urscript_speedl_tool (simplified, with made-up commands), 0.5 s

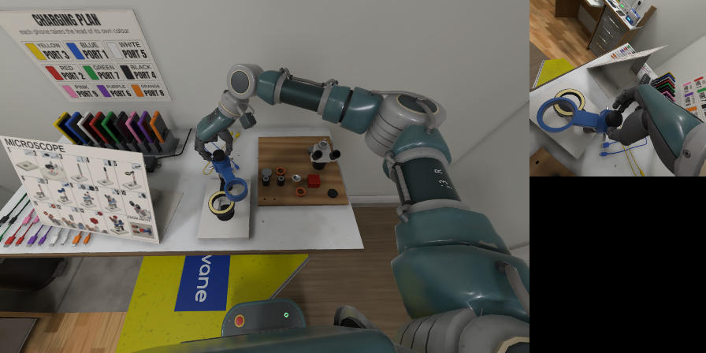R -138 433 390, 0 100 0, -97 0 -23, 38, tips 15 21 125, 24 73 125, 6 73 126, -10 40 66, -22 39 60. Base. Head -6 55. Camera 639, 0 81 58, 100 1 0

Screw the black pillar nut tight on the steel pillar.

speedl(in_tool([0.003, 0.001, 0.000, -0.01, 0.00, -1.50]), a=5)
rq_move(155)
set_thumb([0.000, 0.000, 0.000])
set_index([0.000, 0.000, 0.000])
set_middle([0.000, 0.000, 0.000])
set_ring([0.000, 0.000, 0.000])
set_little([0.000, 0.000, 0.000])
set_base([0.000, 0.000, 0.000])
set_head([0.00, 0.00])
